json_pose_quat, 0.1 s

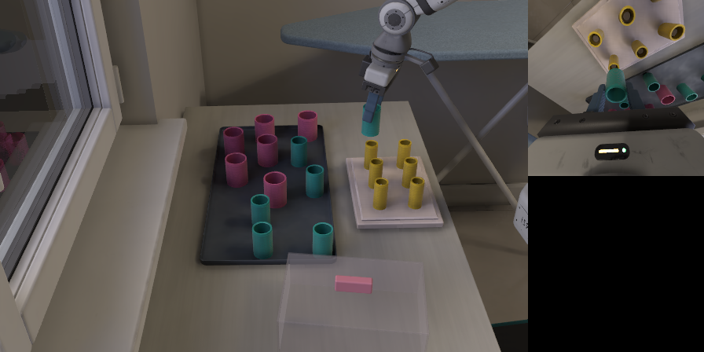R 446 -245 165, 15 -10 -98, 55 84 0, 37. Camera 796 889 821, -8 -82 -57, -99 13 -4
{"arm": {"position": [0.446, -0.245, 0.165], "rotation": [0.088, 0.285, 0.954, -0.026], "gripper": 0.037}}

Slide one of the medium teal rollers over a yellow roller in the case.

{"arm": {"position": [0.441, -0.247, 0.161], "rotation": [0.086, 0.285, 0.954, -0.027], "gripper": 0.033}}
